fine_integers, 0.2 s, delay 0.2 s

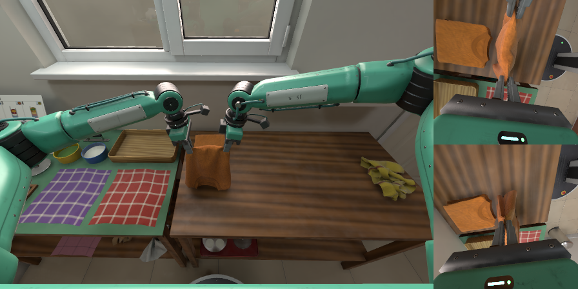R 567 -36 232, 1 17 -98, -100 0 -1, 6. L 561 99 230, -2 -18 -98, -100 1 2, 8. Base. Head 0 45. Camera 138 0 681, 70 0 -71, 0 -100 0
56734,-3611,23158,-21263,21290,1788,578,56144,9913,22967,21151,-21253,1707,822,0,0,0,-5,7849

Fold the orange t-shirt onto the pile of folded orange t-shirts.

60020,-3535,22570,-21232,21280,1760,405,59463,9979,22349,21163,-21307,1789,852,3,6,2,1,7845
